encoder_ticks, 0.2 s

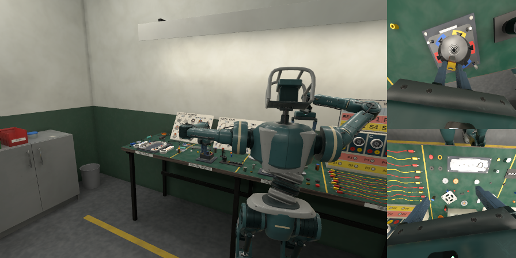R joints 135 48 -97 120 -51 98 -107, 310 -168 308, 0 0 -100, 0 100 0, 110. L joints 85 80 -90 95 -92 82 -30, 429 468 65, 6 -1 -100, -71 -70 -4, 22. Torso joints 331. Base. Camera -1064 225 611, 95 21 -23, 22 -98 2
3589,2593,939,3413,1473,3161,828,110,3015,2957,1022,3133,1004,2976,1711,22,331,0,0,2048

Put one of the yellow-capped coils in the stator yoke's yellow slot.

3590,2594,939,3413,1474,3162,828,110,3024,2961,1030,3136,1007,2993,1710,22,331,0,0,2048
